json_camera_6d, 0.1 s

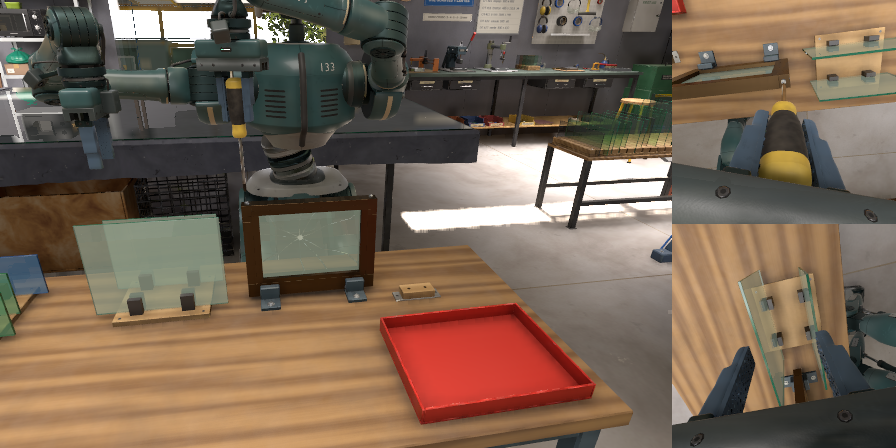R -417 -119 762, 0 91 41, -17 -40 90, 57. L -173 -193 755, 0 92 40, -99 -7 16, 29. Base. Camera 1279, 1 -91 -41
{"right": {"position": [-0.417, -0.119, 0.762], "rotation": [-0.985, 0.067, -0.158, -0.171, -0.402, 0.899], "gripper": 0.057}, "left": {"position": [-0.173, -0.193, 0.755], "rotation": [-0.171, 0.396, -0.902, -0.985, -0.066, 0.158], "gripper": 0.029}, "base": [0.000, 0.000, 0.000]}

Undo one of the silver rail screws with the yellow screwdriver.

{"right": {"position": [-0.417, -0.119, 0.762], "rotation": [-0.985, 0.067, -0.158, -0.171, -0.402, 0.899], "gripper": 0.057}, "left": {"position": [-0.173, -0.192, 0.757], "rotation": [-0.158, 0.397, -0.904, -0.987, -0.061, 0.146], "gripper": 0.001}, "base": [0.000, 0.000, 0.000]}
